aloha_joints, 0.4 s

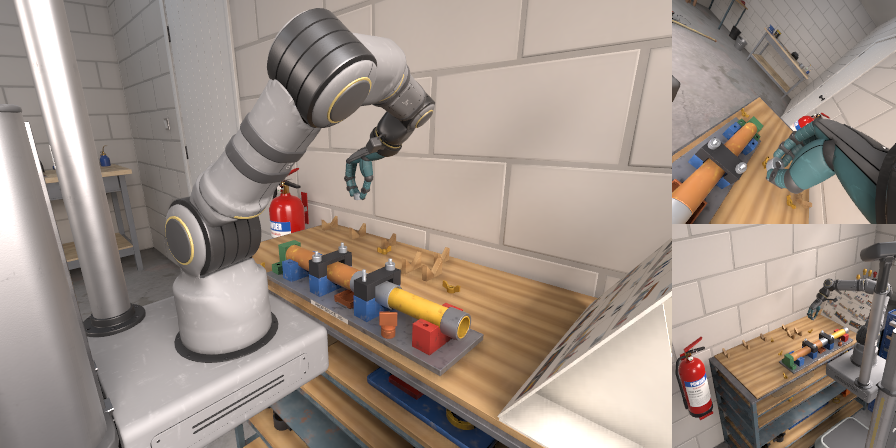R joints 81 44 94 108 0 63 -77, 410 67 256, 1 14 -99, 5 99 14, 13, tips 12 25 104, 18 51 105, 4 50 105. Torso joints 576. Base. Camera -129 -468 411, 63 72 -28, 74 -67 -4
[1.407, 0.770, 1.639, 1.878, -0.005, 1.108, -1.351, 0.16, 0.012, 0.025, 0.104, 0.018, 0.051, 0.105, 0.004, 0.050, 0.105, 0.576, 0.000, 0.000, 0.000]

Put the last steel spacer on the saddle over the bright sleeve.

[1.559, 0.942, 1.560, 1.988, -0.175, 1.338, -1.679, 0.00, 0.013, 0.039, 0.101, 0.018, 0.041, 0.102, 0.004, 0.045, 0.103, 0.576, 0.000, 0.000, 0.000]
